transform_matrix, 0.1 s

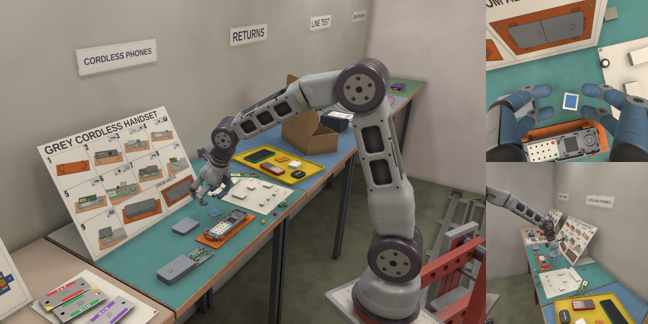R 618 -468 853, 9 -34 -94, -96 -27 0, 39, tips 18 -28 131, 18 28 130, -18 28 131, -18 -27 131. Base. Camera 1078 524 1467, -46 -79 -41, -87 50 2
matrix: 0.248 -0.964 0.094 0.618 -0.904 -0.265 -0.336 -0.468 0.349 -0.002 -0.937 0.853; gripper: 0.039; thumb: 0.018 -0.028 0.131; index: 0.018 0.028 0.130; middle: -0.018 0.028 0.131; ring: -0.018 -0.027 0.131
base: 0.000 0.000 0.000

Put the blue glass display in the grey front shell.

matrix: 0.136 -0.989 0.056 0.611 -0.920 -0.147 -0.364 -0.472 0.369 -0.002 -0.930 0.843; thumb: 0.018 -0.027 0.131; index: 0.018 0.028 0.131; ring: -0.018 -0.028 0.131
